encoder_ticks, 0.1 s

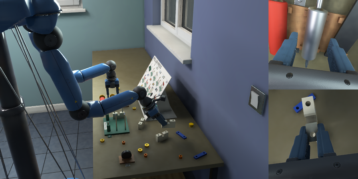R joints 1 7 91 -15 -67 -153, 599 -276 113, 52 -24 -82, -43 -90 0, 18. L joints 5 14 83 0 -97 -113, 520 253 73, 0 0 -100, 95 -32 0, 57. Torso joints 756. Base. Camera -76 -1279 868, 41 81 -42, 89 -46 -3
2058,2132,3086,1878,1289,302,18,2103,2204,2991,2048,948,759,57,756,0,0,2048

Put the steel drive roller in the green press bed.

2002,2071,3191,1858,1234,334,10,2103,2204,2992,2049,948,759,57,756,0,0,2048
